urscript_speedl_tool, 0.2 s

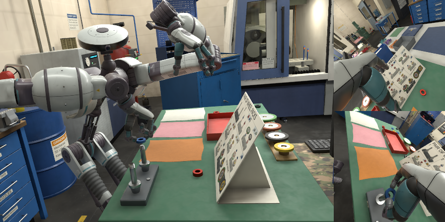R -147 393 983, -13 99 -10, 79 16 59, 19, tips 24 31 133, 25 84 135, 9 55 78. L 79 151 1037, 0 100 0, -82 0 57, 119, tips 21 14 152, 30 -130 154, 6 -130 154. Base. Camera 546, -3 28 96, 99 11 0

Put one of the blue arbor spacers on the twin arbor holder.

speedl(in_tool([-0.001, 0.007, 0.034, 0.00, 0.00, 0.00]), a=5) # right
rq_move(247) # right
set_thumb([0.000, 0.000, 0.000]) # right
set_index([0.000, 0.000, 0.000]) # right
set_middle([0.000, 0.000, 0.000]) # right
speedl(in_tool([0.000, 0.000, 0.000, 0.00, 0.00, 0.00]), a=5) # left
rq_move(0) # left
set_thumb([0.000, 0.000, 0.000]) # left
set_index([0.000, 0.000, 0.000]) # left
set_middle([0.000, 0.000, 0.000]) # left
set_base([0.000, 0.000, 0.00])
